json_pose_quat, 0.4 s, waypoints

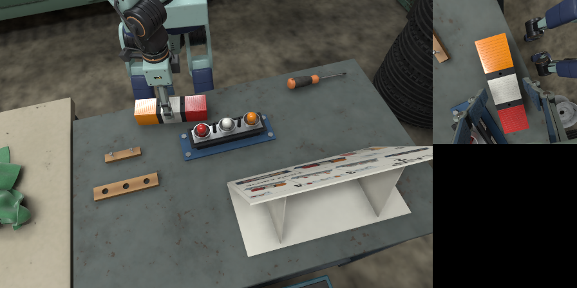R 369 23 65, -1 0 -100, -100 4 1, 78. Camera 908 128 720, -50 2 -86, 10 99 -4
{"arm": {"position": [0.369, 0.023, 0.065], "rotation": [0.003, 0.692, -0.721, -0.001], "gripper": 0.078}}

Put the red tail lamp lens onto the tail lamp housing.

{"arm": {"position": [0.369, 0.023, 0.048], "rotation": [0.001, 0.692, -0.722, -0.002], "gripper": 0.074}}
